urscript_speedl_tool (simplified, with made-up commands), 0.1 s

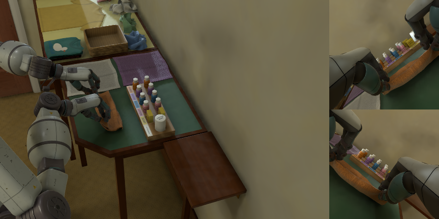R -222 1063 1093, 44 89 15, 78 -46 43, 0, tips 22 43 155, 31 63 155, 5 62 155. L -282 1065 1260, 44 89 15, -88 46 -15, 0, tips 22 -43 154, 30 -63 155, 6 -62 154. Base. Camera 1134, 2 68 73, 100 -3 0

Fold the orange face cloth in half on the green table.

right: speedl(in_tool([0.009, -0.064, 0.016, 0.14, 0.02, 0.00]), a=5)
right: rq_move(255)
right: set_thumb([0.000, 0.000, 0.000])
right: set_index([0.000, 0.000, 0.000])
right: set_middle([0.000, 0.000, 0.000])
left: speedl(in_tool([0.009, 0.062, 0.016, -0.08, -0.01, 0.01]), a=5)
left: rq_move(255)
left: set_thumb([0.000, 0.000, 0.000])
left: set_index([0.000, 0.000, 0.000])
left: set_middle([0.000, 0.000, 0.000])
set_base([0.000, 0.000, 0.00])
